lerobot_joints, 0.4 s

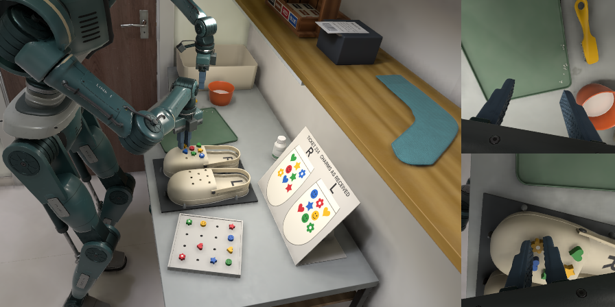R joints 48 5 -85 84 -132 87 -55, 356 55 91, 0 0 -100, 73 69 0, 15. L joints 79 69 -105 110 77 -68 44, 389 336 181, 0 1 -100, 0 100 1, 60. Torso joints 457. Base. Camera 453 -982 868, 5 79 -61, 99 2 10
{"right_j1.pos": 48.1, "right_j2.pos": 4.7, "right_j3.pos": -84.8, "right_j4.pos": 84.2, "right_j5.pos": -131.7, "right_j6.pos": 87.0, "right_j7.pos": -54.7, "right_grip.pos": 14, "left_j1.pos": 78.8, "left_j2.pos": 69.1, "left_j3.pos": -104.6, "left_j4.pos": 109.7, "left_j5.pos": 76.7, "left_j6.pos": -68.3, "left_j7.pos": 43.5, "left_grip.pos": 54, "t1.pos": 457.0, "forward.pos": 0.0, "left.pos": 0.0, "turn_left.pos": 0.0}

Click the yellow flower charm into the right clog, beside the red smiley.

{"right_j1.pos": 48.0, "right_j2.pos": 4.8, "right_j3.pos": -84.8, "right_j4.pos": 84.0, "right_j5.pos": -131.7, "right_j6.pos": 86.7, "right_j7.pos": -54.9, "right_grip.pos": 27, "left_j1.pos": 78.9, "left_j2.pos": 69.1, "left_j3.pos": -104.6, "left_j4.pos": 109.7, "left_j5.pos": 76.8, "left_j6.pos": -68.3, "left_j7.pos": 43.5, "left_grip.pos": 54, "t1.pos": 456.8, "forward.pos": 0.0, "left.pos": 0.0, "turn_left.pos": 0.0}
